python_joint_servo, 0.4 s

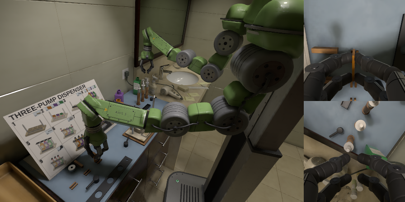R joints 25 12 78 23 119 149 80, 536 -407 239, 0 0 -100, 97 25 0, 10, tips 18 -13 147, 18 12 146, -18 12 146, -18 -13 146. L joints 6 9 53 35 40 -119 19, 582 249 68, 1 0 -100, -96 27 -1, 0, tips 18 5 146, 18 -9 146, -18 -8 146, -18 6 146. Torso joints 767. Base. Camera 287 656 650, 15 -84 -52, -97 -22 8
right.servo_j([0.435, 0.213, 1.361, 0.401, 2.081, 2.599, 1.394])
right.gripper.move(0.010)
right.move_thumb(0.018, -0.013, 0.147)
right.move_index(0.018, 0.012, 0.146)
right.move_middle(-0.018, 0.012, 0.146)
right.move_ring(-0.018, -0.013, 0.146)
left.servo_j([0.102, 0.164, 0.920, 0.605, 0.698, -2.070, 0.329])
left.gripper.move(0.000)
left.move_thumb(0.018, 0.005, 0.146)
left.move_index(0.018, -0.009, 0.146)
left.move_middle(-0.018, -0.008, 0.146)
left.move_ring(-0.018, 0.006, 0.146)
torso.move(0.767)
base.move(0.000, 0.000, 0.000)

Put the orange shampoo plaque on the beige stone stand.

right.servo_j([0.435, 0.206, 1.352, 0.413, 2.089, 2.589, 1.402])
right.move_index(0.018, 0.013, 0.147)
right.move_middle(-0.018, 0.013, 0.146)
left.servo_j([0.004, -0.149, 1.198, 0.823, 0.824, -2.310, 0.562])
left.move_thumb(0.018, -0.012, 0.137)
left.move_index(0.018, 0.016, 0.133)
left.move_middle(-0.018, 0.014, 0.133)
left.move_ring(-0.018, -0.017, 0.134)
torso.move(0.771)
